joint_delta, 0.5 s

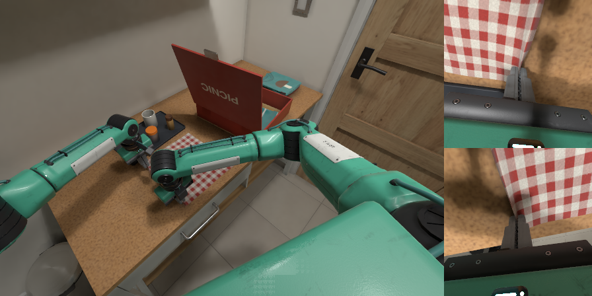R joints 61 23 -88 101 59 -90 57, 502 -43 27, 4 -7 -100, 38 -92 8, 2. L joints 67 12 -82 60 70 -77 -111, 706 41 27, 3 -7 -100, -37 92 -7, 2. Torso joints 693. Base. Head -24 48. Camera 129 -34 682, 61 -27 -75, -41 -91 0

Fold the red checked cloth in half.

R487408493475484472561499 L479614508628495495512499 B500500500 E500501
